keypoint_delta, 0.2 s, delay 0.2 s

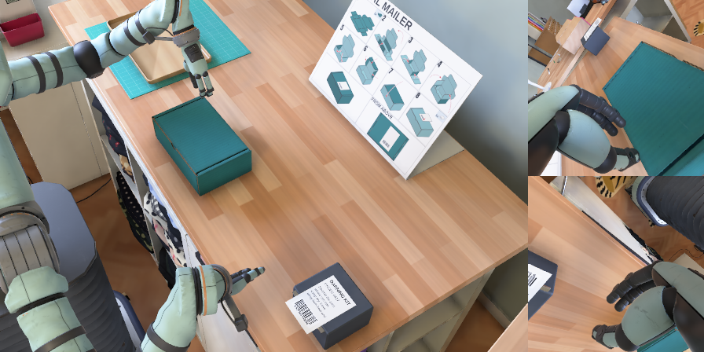R -19 966 548, 75 33 58, -52 83 20, 28, tips 13 19 104, 18 60 105, 3 60 105. L -155 972 1060, 4 100 3, -55 0 83, 27, tips 13 -20 105, 18 -59 105, 3 -59 105. Base. Camera 1108, 0 78 63, 100 0 0

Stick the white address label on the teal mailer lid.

R541551411472466540501480513t500500500i500500500m500500500 L500500500498500504503500496t500500500i500500499m500500500 B500500500
